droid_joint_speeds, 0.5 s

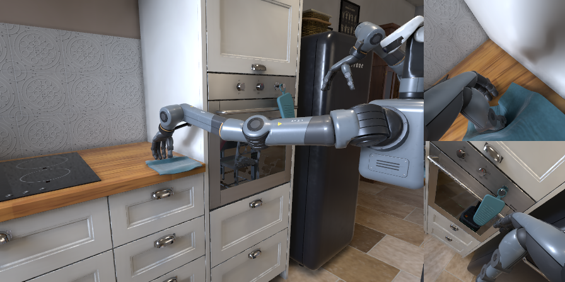R joints 119 91 -58 119 -71 101 -120, 342 -132 1216, 0 0 -100, 100 0 0, 96, tips 17 -13 122, 29 106 123, 6 107 125, -18 107 121. L joints 67 45 -17 33 52 -67 -11, 758 493 928, 0 -2 -100, -100 -2 0, 44, tips 17 -15 124, 26 -76 125, 6 -76 125, -15 -76 121. Torso joints 553. Camera -194 946 1201, 79 -58 -19, -60 -80 -1

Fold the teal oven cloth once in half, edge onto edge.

[0.00, 0.00, 0.00, 0.00, 0.00, 0.00, 0.00, 0.00, 0.000, 0.000, 0.000, 0.000, 0.000, 0.000, 0.000, 0.000, 0.000, 0.000, 0.000, 0.000, 0.17, -0.05, -0.10, -0.27, 0.04, 0.01, -0.09, 0.65, -0.001, -0.022, -0.001, -0.002, 0.012, 0.000, 0.000, 0.012, 0.000, 0.000, 0.010, 0.000, 0.000]
